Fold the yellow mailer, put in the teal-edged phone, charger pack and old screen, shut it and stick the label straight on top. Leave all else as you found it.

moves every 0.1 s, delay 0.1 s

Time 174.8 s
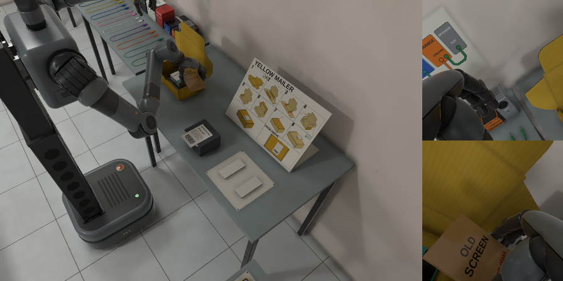C552 R475749550500600499590500543075t517504624i528594625m506595625r483595621e436727456 L424704613512599498420508441050t517487623i527420625m506420625r484420621e313692604

R466502550501487500500e497495534
R468502547500488500500e501491532
R481502528500493500500e504492519
R494500509r500497500
hold
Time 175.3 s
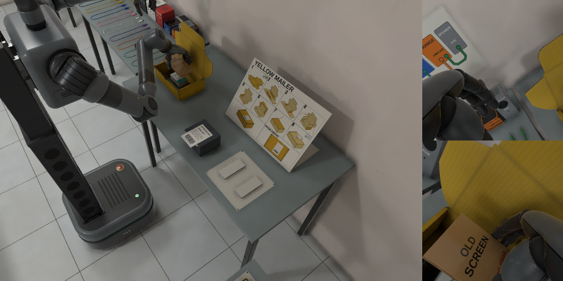C552 R460750572501600499581500559075t517503624i528594625m506595625r483594621e436723469 L424705613512599498420508441050t517487623i527420625m506420625r484420621e313692604

R500499498501500501500
hold
R500503500
R500517500
R500532499
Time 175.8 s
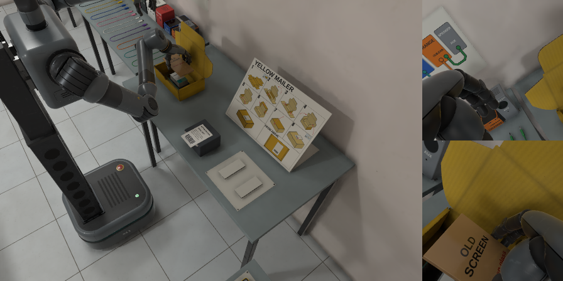C552 R460751571500600500581500559075t517504624i528594625m506595625r483595621e436723468 L424704613512599498420508441050t517487623i527420625m506420625r484420621e313692604

R500535499
R500531499
R500522500
R500515499t500512500i500492501
R500506499t500504500i500497500m500499500r500499500
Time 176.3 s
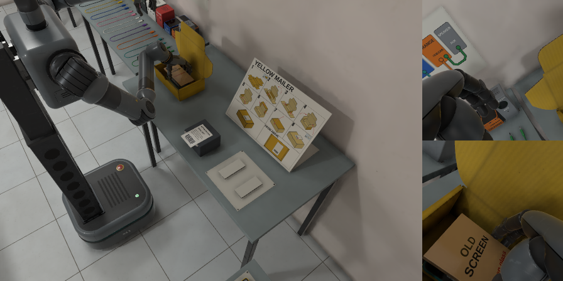C552 R460767571500600500581500559075t517504624i528594625m506595625r483595621e433726467 L424704613512599498420508441050t517487623i527420625m506420625r484420621e313692604

R500502499t500499500i500501500m500501500r500501500
Rt500499500m500502500r500502500
Rt500499500i500502500m500503500r500502500
Rt500499500i500502500m500503500r500503500
Rt500493500i501506500m500505500r500505500
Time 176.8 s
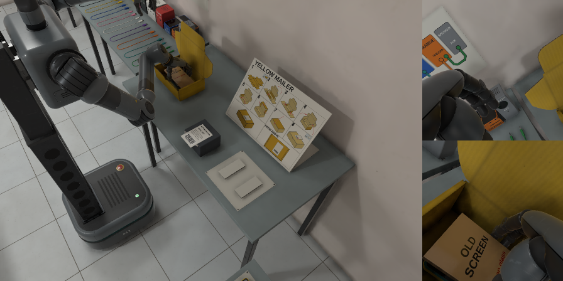C552 R460769571500600500581500559079t517501623i528596625m506597625r483596621e433727466 L424704613512599498420508441050t517487623i527420625m506420625r484420621e313692604

Rt500490500i501507500m500508500r499508500
Rt500491499m500505500r500505500
Rm500502500
hold
hold
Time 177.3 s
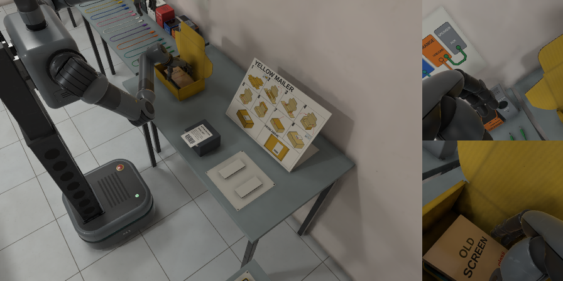C552 R460769571500600500581500559096t516490623i529604624m506605625r482604621e433727466 L424704613512599498420508441050t517487623i527420625m506420625r484420621e313692604

hold
hold
R500481500e506496501 L503523503494499496500t500499500i500501500m500501500r500501500
R500462500e509493503 L505546506488498492500t500498500i500502500m500502500r500502500
R500455501e509492505 L505555508486498491500t500496500m500501500
R499457501t500504501i500496500m500497500r500497500 L506552508486498491500t500498500i500502500m500502500r500502500
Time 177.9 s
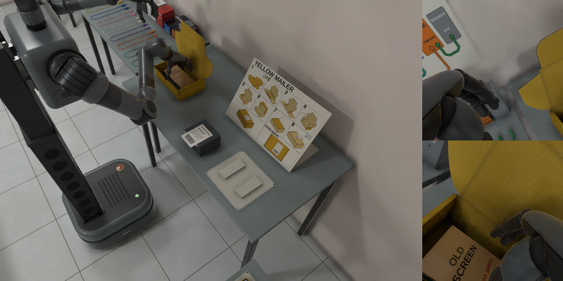C552 R460756571500600500581500559096t516489622i529604624m506605625r482604621e436724467 L426720615521596484422507438047t517485623i526422625m506421625r485422621e309701598

R499463498501500498500t500506501i499494500m500495500r500495500 L511544508484497490500t500498500m500501500r500502500
R498470495502500497500t500508501i499494500m500493500r501493500 L518533508483497489500t500494500i500504500m500503500r500505500
R498473494502500497500t500509500i499494500 L527518509481496489500t500496500i500504500m500505500
R498473495502500496500t501488496i499492500m500493500r501493500 L534505511480496489500m500502500r500505500
R497473495503500496500t500486495m500490500r501490500 L537500512479496488500i500502500m500502500r500502500
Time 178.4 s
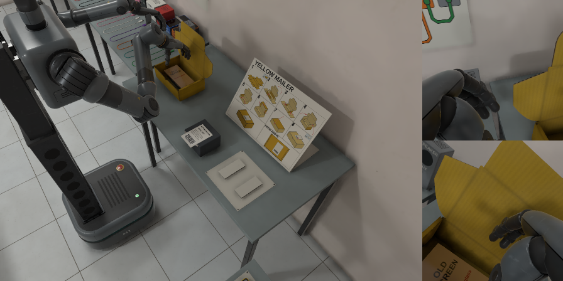C552 R459738569506600504581493559081t517497624i528593625m506596625r483595621e438723467 L439734619541580455426500433038t517480623i526426625m506426625r485427621e317712593

R497474495503500497500t500492498i499493500m500488500r501488500 L534499511480496489500t500501500r500503500
R497473495502500497500t500506502i499494500m500488500r501488500 L521499506488497493500t500496499i500503499m500502499
R499471496501500497500i499492500m500489500r501494500e508492504 Lt500499500i500502500m500502500
R508465503499500501500t500507502m500495500r500495500 Lt500499500m500501500
R519457511496500505500t500508501i499493500m500495500r500495500 L499499500500500500500t500495500i500503500m500502500
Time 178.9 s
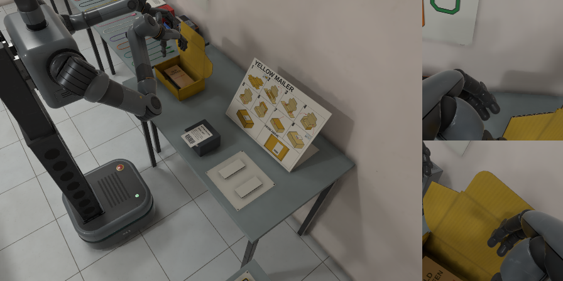C552 R459724567510599507580488558071t517493623i527583625m506580625r484581621e440721468 L448733622550565443428494431034t517478623i526429624m506427624r485430621e326715593

R526456518495500506500t500512500i499490500m500495500r500495500e520464532 Lt500500501i500501500m500500501
R529461521496500504500t500511500i499493500m500495500r500495500e524458526 L501500501t500495500i500503500m500502500
R534471524t500510500i500495500m500495500r500495500e517463522 Lt500501500i500499500
R535482524500500501500t500511500i500496500m500495500r500495500e508471520 Li500499500
R522492515t500511500r500496500e503484511
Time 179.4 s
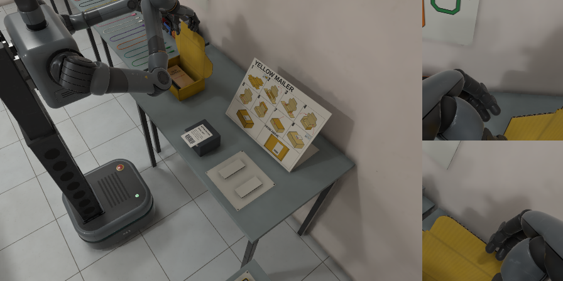C552 R476704580502600501581498559045t517510624i526572625m506572625r485573621e450700485 L448733622550565443428494431030t517476623i526430625m506430624r485430621e325715593

Rt500511500
R501501501t500501500i500499500
Rt500505499i500496499m500498499
Rt500505500i500500501m500501500
Rt500506499i500499500m500499500
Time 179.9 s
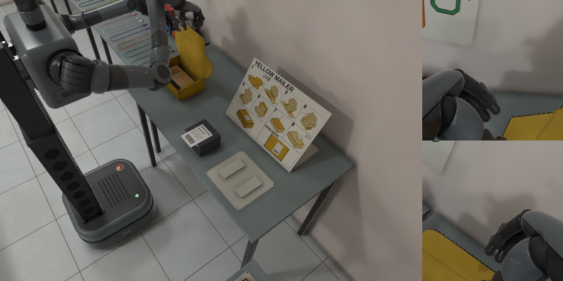C552 R478703581502600501581498559033t517520624i525568624m506569624r485570621e450698486 L448733622550565443428494431031t517477623i526430625m506430624r485430621e325715593

Rt500509498i500496499m500498499
Rt500501500i500501500m500501500
R499501499 L499500501
Rm500502501
hold
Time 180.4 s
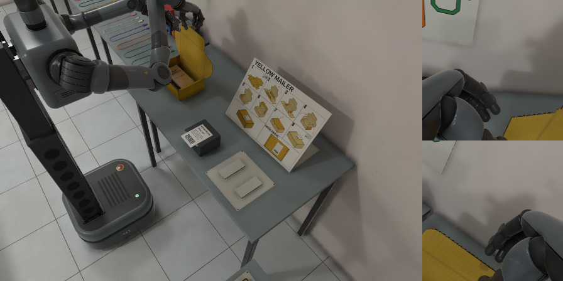C552 R477704581502600502581497559030t517524623i526570625m506570625r485570621e450699486 L448733622550565443428494431031t517477623i526430625m506430624r485430621e325715593

hold
R504509502501500499500t500501500i500498500r500497500
R507517504t500506499i500496499m500498499r501494500
R505519503t500502500i500497500m500497500r500498500
R502517502t500504500i500495500m500493500r500495500
R500515500m500496500r500495500
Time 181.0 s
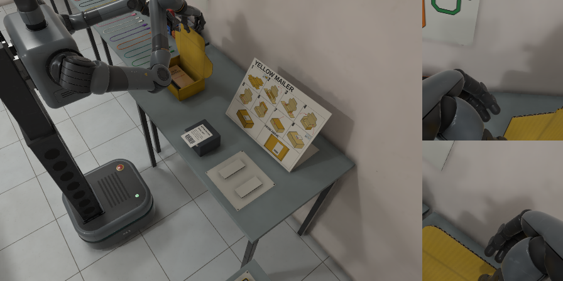C552 R480710582503600502581496559024t517527623i525567625m506568624r486566621e449701484 L448733622550565443428494431031t517477623i526430625m506430624r485430621e325715593

R499513499t500503500i500495500m500495500
R500508499t500503500i500495500m500495500r500495500 L500500499
R500503500t500504500i500495500m500495500r500495500
Rt500504500i499494500m500495500r500495500
Rt500504500i499494500m500495500r500494500
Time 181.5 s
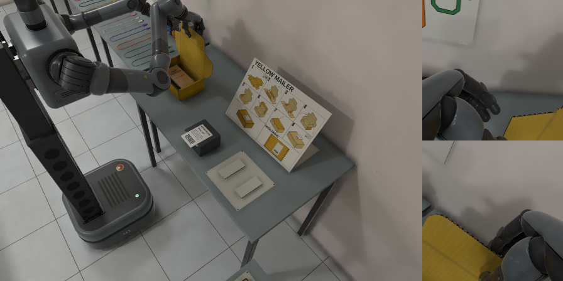C552 R480715582503600502581496559011t517532623i525559625m506560625r486558621e448703483 L448733622550565443428494431031t517477623i526430625m506430624r485430621e325715593

Rt500504500i499494500m500495500r501494500
Rt500504500i500495500m500495500
Rt500504500m500495500
Rt500504498i500496498m500499499r500498499
Rt501513495i499492496m500498498r500497498
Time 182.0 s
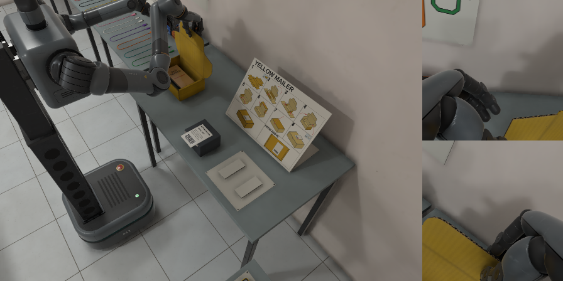C552 R480715582503600502581496559001t517536624i524553625m506553625r487553622e448703484 L448733622550565443428494431031t517477623i526430625m506430624r485430621e325715593

Rt502521491i499488494m500496497r500496498
Rt503522491i499488494m500495497
hold
Ri499488495
R500499499501500498500m500496498
R497499498505500493500
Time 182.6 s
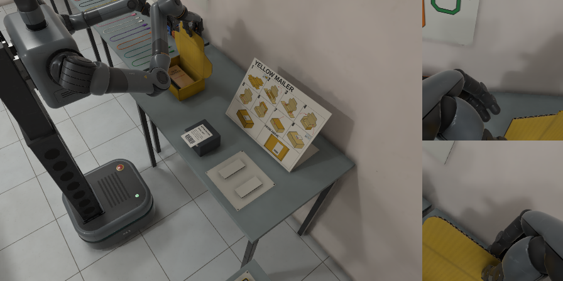C552 R480715582503600502581496559000t517538623i524552624m506552623r487552621e448703483 L448733622550565443428494431031t517477623i526430625m506430624r485430621e325715593

R494500496509500488500
R493500495511500485500
R493501494511500485500
R492502495511500485500
R492503495511500485500e499513478
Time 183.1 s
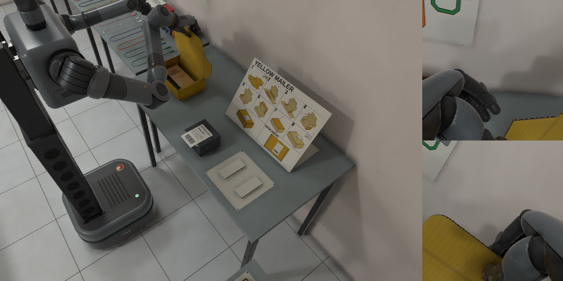C552 R478715581527594520576466556000t517538622i524552625m506553624r487553621e447711474 L448733622550565443428494431031t517477623i526430625m506430624r485430621e325715593

R492505495511500485500e498511478
R492507495511500485500e496512480
R492508495511500485500e495511481
R493510495511500485500t503519493i499486494r500494497e495510483
R493514496511500485500e495509484
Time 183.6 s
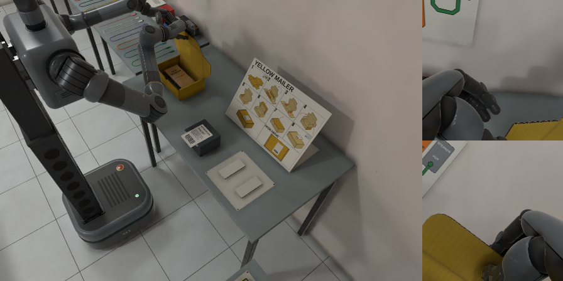C552 R474716578552576538561435545000t517538622i524552625m506553624r487554622e446717463 L448733622550565443428494431031t517477623i526430625m506430624r485430621e325715593

R493518496511500485500e495508486
R493522496511500485500e495507489
R495525497510500486500e496505492
R497528499508500488500t503519492r500496498
R498527500506500491500t502514494i499489495m500496498r500498499
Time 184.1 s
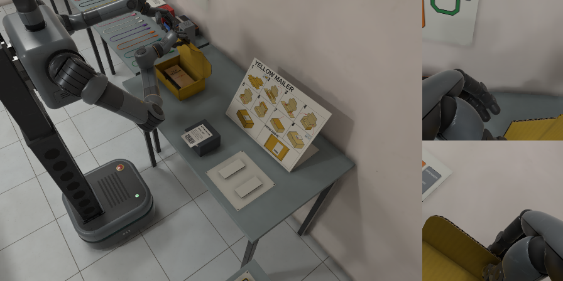C552 R470721575571548551539413529000t516539622i524553625m506554624r487553621e444721456 L448733621550565443428495431031t517477623i526430625m506430624r485430621e325715593

R496522498503500496500t501506499i500496499m500499500r500500501
R493518496t500501500i500501500m500501500r500501501
R495520497t500500499r500502500
R499521501t500502499i500496499r500499499
R502522503t500503499i500496499r500499499
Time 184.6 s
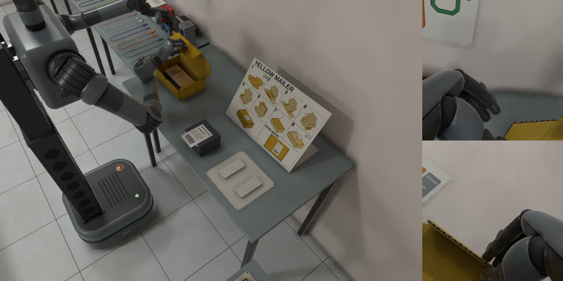C552 R467729573574540554532408524010t516534623i525560627m506561626r487557622e442723454 L448733621550565443428495431031t517477623i526430625m506430624r485430621e325715593

R504523504499500502500t501502499i500498499m500496498r500501499
R505525505t501496498i501507498m500501497r499508498
R506523505t501491498i501507496m500503496r499510499
R506512503t501490500i501511496m500507497r499509499
Rt500495501i501507498m500505499r499506500
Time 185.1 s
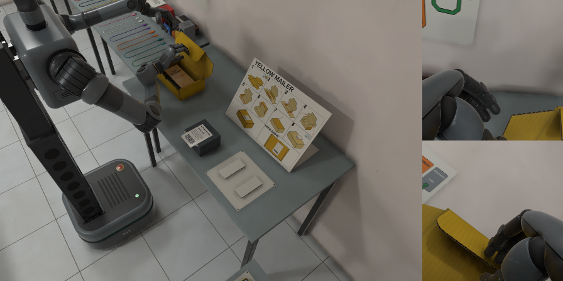C552 R468738575574541554533409524029t517524622i526569623m506570623r486568621e440724457 L448733622550565443428494431031t517477623i526430625m506430624r485430621e325715593

Ri500503500
Ri500498502r500501500
hold
R501499499t500496500i500501501m500503501r500504500
R495487495i500502500
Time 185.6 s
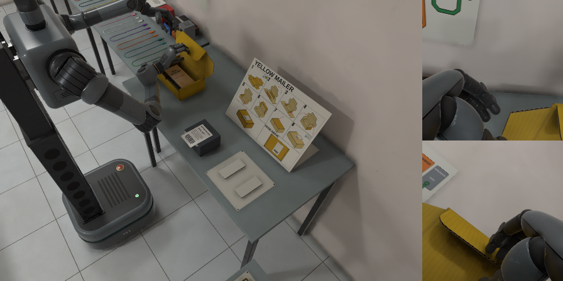C552 R468738575574541554533409524033t517523623i526572625m506573623r485570621e440724457 L448733622550565443428494431031t517477623i526430625m506430624r485430621e325715593

R489474490t500496500i500503500m500504501r500504500e504498489
R489472483e506497483
R492476477m500500501
R495482471m500499500
R498489466499500502500t500501500i500499500m500498500r500499500
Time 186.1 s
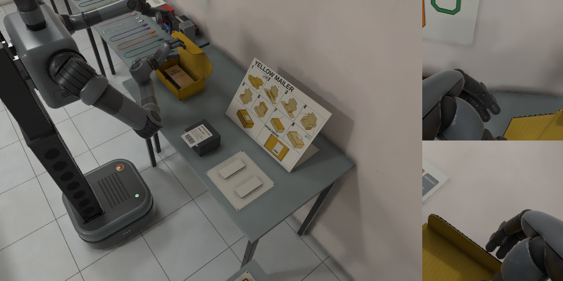C552 R464726566573542553534409525041t517519623i526576625m506576625r485575621e442723449 L448733622550565443428494431031t517477623i526430625m506430624r485430621e325715593

R506492467493501510500i500498500m500498500
R514494473487501517500i500498500m500498500r500498500e504491472
R517495476485500521500t500503500i500497500r500499500e507488476
R518497476485500523500t500501500m500498500r500498500e508487480
R521499477487500524500t500502500i500497500r500499500e509485482
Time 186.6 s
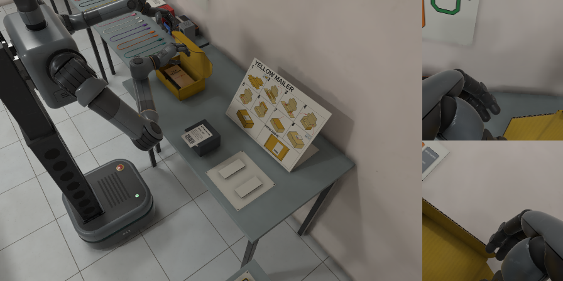C552 R470724548555573541559432543035t517521623i526572625m506573625r485573621e445717429 L448733622550565443428494431031t517477623i526430625m506430624r485430621e325715593

R524501478489499524500t501506499i500495499m500497499r500498500e510482483
R527504480493499526500t500501500i500499500m500499500r500499500e510479481
R530506480497499527500t500504500i500497500m500498500r500498500
R532507481498499527500t500499500i500501500m500501500r500499500
R533508482499499527500t500499500m500499500
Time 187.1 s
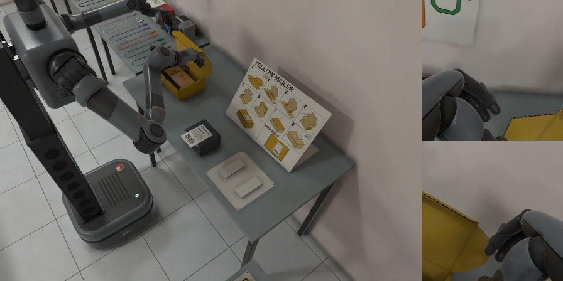C552 R482726538516593532580468551029t517525623i525569625m506571624r485571621e449708421 L448733622550565443428494431031t517477623i526430625m506430624r485430621e325714593

R532508491505499525500
R530510500511500523500
R530511507516502521500
R530512513519503519500
R530514514520504519500
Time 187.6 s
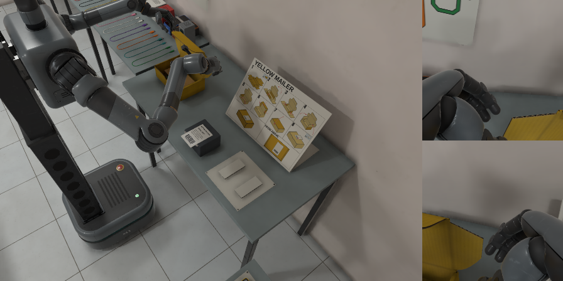C552 R499731538472581552587498549030t517523623i526570624m506570624r485571621e452704419 L448733622550565443428494431031t517477623i526430625m506430624r485430621e325715593

R528513514519504517500
R516509508511502510500
R505503503504501503500
hold
hold
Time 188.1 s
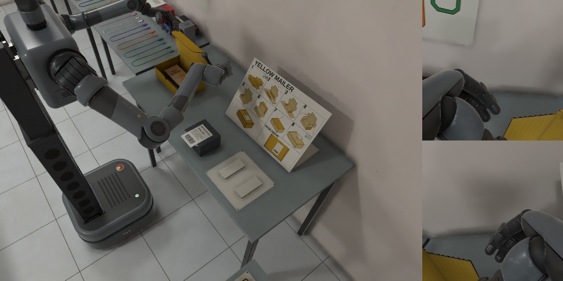C552 R507734542462565566588504547030t517523623i526570624m506570624r485571621e452706424 L448733622550565443428494431031t517477623i526430625m506430624r485430621e325715593

hold
hold
R499501500
R499501500
hold
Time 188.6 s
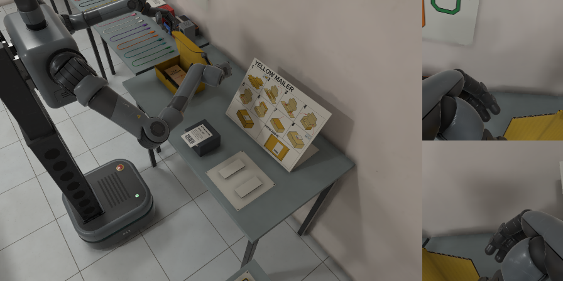C552 R507734542462565566588504547030t517523623i526570624m506570624r485571621e452707424 L448733622550565443428494431031t517477623i526430625m506430624r485430621e325715593

hold
hold
R494506508500499500500r500497500 L507506494500502499500t500499500r500502500
R489511515t500505500i500498500m500499500r501494500 L513512489501505498500t500494499i500503499m500501499r500505500
R490509516501499500500t500501500m500498500r500499500 L513511488501504498500t500498500i500502500m500502500r500502500
R492505513t500506500i499493500m500493500r500496500 L510505489t500494500i499507500m500507500r500506500
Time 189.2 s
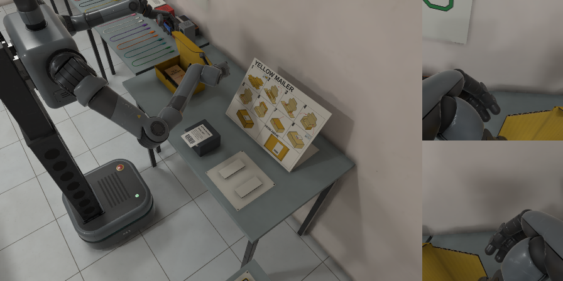C552 R504737546462565566588504547029t517524623i526570624m506570624r486568621e452709426 L451736619549565441426496433029t517475623i526431624m506430624r486432621e328716592

R492502510t500503500i500496500m500495500r500496500 L506502489t500497501i499508501m500509501r500506500
R492500508t500503500i500495500m500495500 L505500490i500504500m500504500
Rt500503500i500496500m500495500r500496500 L503500494t500496500i500504500m500504500
R499500502 L501499498500501500500t500498499m500501499
Rt500503500 Lt501493498i500505499m500503499
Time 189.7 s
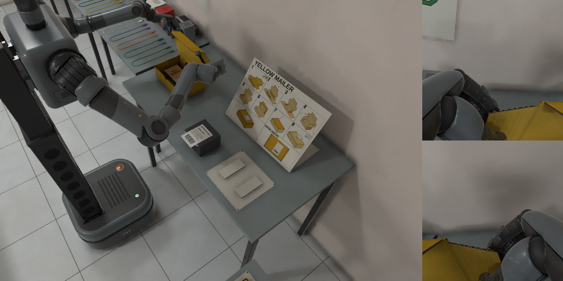C552 R501738551461564566588504548017t517529623i525562625m506563625r486562621e451711430 L455737615549564441425497434016t517470624i525438625m506438625r486439621e330717591

Rt500503500i500496500m500496500r500496500 Lt500496500i500503500m500504500r500503500
Rt500503500i500495500m500495500r500495500 Li500505500r500505500
Rt500504500i500495500m500495500 Lt499499501m500504500r501506500
Rt500504500i500495500m500495500r500495500 Lt500497500i500505500m500505500r501506500
Rt500504500i500495500m500495500r500495500 Lt500496500i500504500m500505500r500505500
